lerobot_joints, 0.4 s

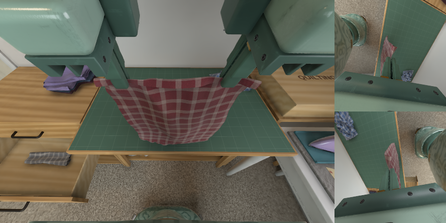R joints 152 33 -89 124 160 -108 36, 335 -94 1167, 28 2 -96, -96 0 -28, 2. L joints 154 28 -92 122 159 -105 36, 335 71 1164, 27 0 -96, 96 0 27, 2. Torso joints 253. Base. Head 0 52. Camera 178 0 1281, 62 0 -78, 0 -100 0
{"right_j1.pos": 152.2, "right_j2.pos": 32.7, "right_j3.pos": -89.0, "right_j4.pos": 124.3, "right_j5.pos": 159.5, "right_j6.pos": -107.9, "right_j7.pos": 36.2, "right_grip.pos": 2, "left_j1.pos": 154.2, "left_j2.pos": 27.7, "left_j3.pos": -91.5, "left_j4.pos": 121.7, "left_j5.pos": 159.2, "left_j6.pos": -104.6, "left_j7.pos": 35.5, "left_grip.pos": 2, "t1.pos": 253.4, "forward.pos": 0.0, "left.pos": 0.0, "turn_left.pos": 0.0, "pan.pos": 0.1, "tilt.pos": 51.6}

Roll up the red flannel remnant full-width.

{"right_j1.pos": 147.6, "right_j2.pos": 30.0, "right_j3.pos": -89.8, "right_j4.pos": 130.6, "right_j5.pos": 155.2, "right_j6.pos": -100.6, "right_j7.pos": 40.0, "right_grip.pos": 2, "left_j1.pos": 149.7, "left_j2.pos": 30.3, "left_j3.pos": -92.3, "left_j4.pos": 130.9, "left_j5.pos": 155.5, "left_j6.pos": -98.6, "left_j7.pos": 38.0, "left_grip.pos": 0, "t1.pos": 253.3, "forward.pos": -0.1, "left.pos": 0.1, "turn_left.pos": 0.0, "pan.pos": 0.1, "tilt.pos": 51.7}
